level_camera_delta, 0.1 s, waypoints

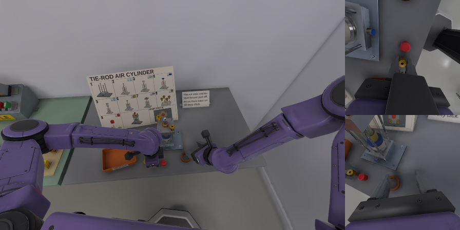R 97 629 300, -39 73 56, 82 0 57, 65. L -83 656 243, 0 100 1, 9 1 -100, 22. Base. Head 6 51. Camera 685, 0 78 62, 100 0 0

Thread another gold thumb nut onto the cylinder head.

R500500500500499501500 L502459507500477500478 B500500500 E499499
